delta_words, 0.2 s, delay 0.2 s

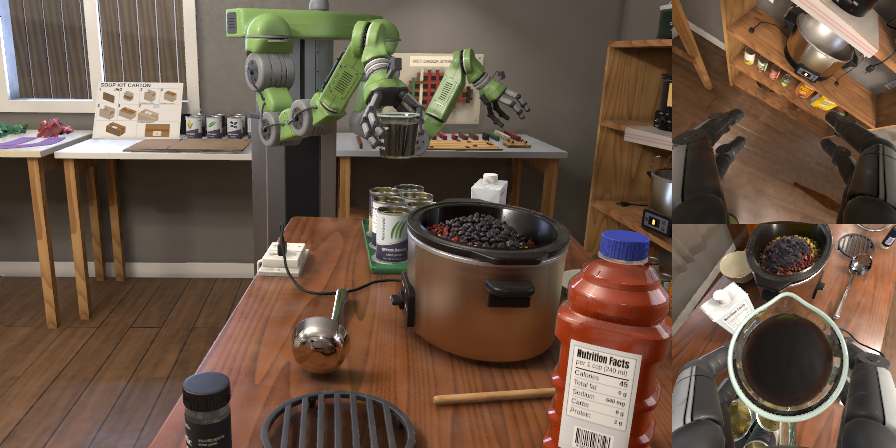R 134 167 1320, 24 76 -60, -93 0 -37, 70, tips 18 -41 146, 18 45 147, -18 46 147, -18 -40 146. L 604 205 2153, 71 70 3, 38 -35 -86, 91, tips 18 54 146, 18 -53 147, -18 -54 147, -18 54 146. Base. Camera 444, 0 26 96, 100 -1 0

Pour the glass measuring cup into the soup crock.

R up 1 tipaway 0 close 15t500515498i500474497m500475497r500524495 L right 0 tipaway 0 B471378558
